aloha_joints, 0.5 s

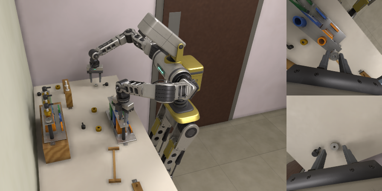R joints 103 75 -121 90 -86 71 -63, 412 -465 900, 0 0 -100, 97 -24 0, 52. L joints 122 38 -123 118 108 -70 99, 378 148 1008, 0 0 -100, -50 86 0, 29. Torso joints 437. Base. Camera 706 1324 1983, -29 -78 -56, -94 33 3
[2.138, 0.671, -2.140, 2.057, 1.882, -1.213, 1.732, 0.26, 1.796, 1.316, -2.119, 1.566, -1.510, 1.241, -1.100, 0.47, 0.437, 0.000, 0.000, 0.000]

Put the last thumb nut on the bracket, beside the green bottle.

[2.115, 0.669, -2.153, 2.068, 1.851, -1.191, 1.749, 0.17, 1.725, 1.289, -2.132, 1.537, -1.510, 1.158, -1.100, 0.47, 0.437, 0.000, 0.000, 0.000]
